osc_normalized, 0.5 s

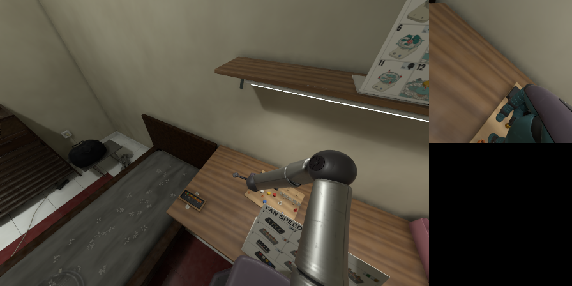R 534 255 82, 0 1 -100, 99 10 0, 10, tips 15 29 124, 15 65 126, 7 44 74, -10 40 66, -22 40 59. Base. Camera 13 198 895, 62 38 -69, 52 -85 0

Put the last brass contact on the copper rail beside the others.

[0.224, -0.251, -0.129, -0.005, 0.000, -0.427, 0.78, 0.000, 0.000, 0.000, 0.000, 0.000, 0.000, 0.000, 0.000, 0.000, 0.000, 0.000, 0.000, 0.000, 0.000, 0.000, 0.000, 0.000, 0.000]
